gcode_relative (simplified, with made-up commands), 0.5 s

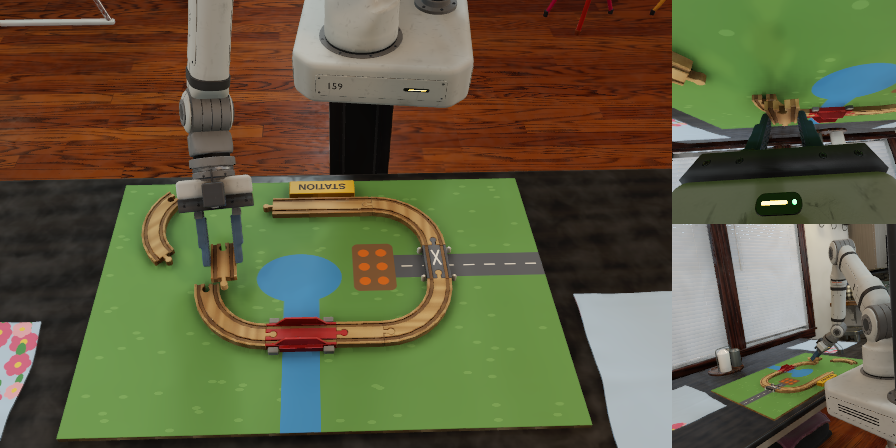R 584 -181 63, 69 16 -70, -22 98 0, 37. Camera 1204 45 828, -68 -6 -74, -8 100 0

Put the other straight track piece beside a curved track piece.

G91 G1 X-12.6 Y-26.1 Z-19.1 A0.4 B-0.2 C-5.3 S28.5
